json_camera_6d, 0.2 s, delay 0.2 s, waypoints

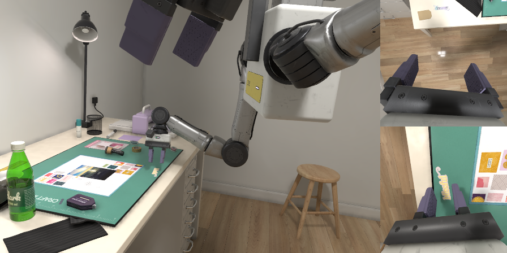R -133 132 1206, -9 99 -12, -99 -9 6, 34. L -25 -88 343, -44 81 38, 46 -16 87, 94. Base. Camera 1235, 7 -97 -24
{"right": {"position": [-0.133, 0.132, 1.206], "rotation": [-0.049, -0.123, -0.991, -0.994, -0.088, 0.060], "gripper": 0.034}, "left": {"position": [-0.025, -0.088, 0.343], "rotation": [-0.770, -0.560, 0.305, 0.460, -0.156, 0.874], "gripper": 0.094}, "base": [0.000, 0.000, 0.000]}

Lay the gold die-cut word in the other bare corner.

{"right": {"position": [-0.134, 0.132, 1.205], "rotation": [-0.046, -0.121, -0.992, -0.994, -0.094, 0.058], "gripper": 0.034}, "left": {"position": [-0.026, -0.088, 0.342], "rotation": [-0.770, -0.560, 0.306, 0.460, -0.156, 0.874], "gripper": 0.094}, "base": [0.000, 0.000, 0.000]}
